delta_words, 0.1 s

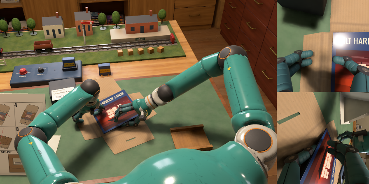R -77 889 861, -80 60 -7, -60 -80 6, 24, tips 0 -21 144, 12 19 146, -12 20 146. L -221 913 907, -17 94 30, 89 2 46, 47, tips 0 32 128, 12 -31 131, -12 -33 131. Base. Camera 920, 0 65 76, 100 0 0

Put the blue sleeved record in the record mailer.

R right 3 down 2 near 5 tipaway 0 open 4t500497501i500501500m500500500 L right 1 down 6 tipaway 0 open 4t500505503i500500500m500502500 B500500500
